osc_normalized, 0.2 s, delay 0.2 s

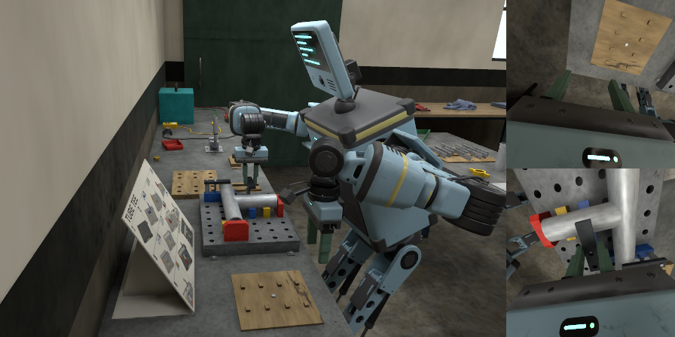R 383 -103 156, -1 0 -100, 99 -11 -1, 24. L 390 467 215, 0 0 -100, -11 -99 0, 69. Base. Camera 742 1139 649, -27 -91 -33, -96 27 4

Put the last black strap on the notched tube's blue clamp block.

[0.001, 0.000, -0.029, 0.000, 0.000, 0.000, 1.00, 0.000, 0.000, 0.000, 0.000, 0.000, 0.000, -0.26, 0.000, 0.000, 0.000]
